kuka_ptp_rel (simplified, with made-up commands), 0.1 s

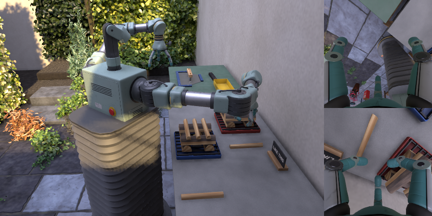R joints 99 78 -99 95 -123 109 121, 422 -520 964, 0 0 -100, 76 65 0, 48, tips 0 -34 137, 26 15 132, -26 15 132. L joints 119 26 -102 83 -103 116 -58, 522 131 1152, 0 0 -100, 26 -97 0, 142, tips 0 82 147, 71 -41 147, -71 -41 147. Torso joints 368. Base. Camera -686 -880 1624, 68 57 -46, 63 -78 -4

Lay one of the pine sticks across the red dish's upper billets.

R: PTP_REL {A1 -0.64, A2 1.29, A3 -0.08, A4 0.51, A5 0.13, A6 -0.95, A7 -0.53}
R: GRIP(43.4)
R: SET_thumb({thumb_x 0.0, thumb_y 1.0, thumb_z 0.5})
R: SET_index({index_x -2.9, index_y -1.7, index_z -1.0})
R: SET_middle({middle_x 2.9, middle_y -1.7, middle_z -1.2})
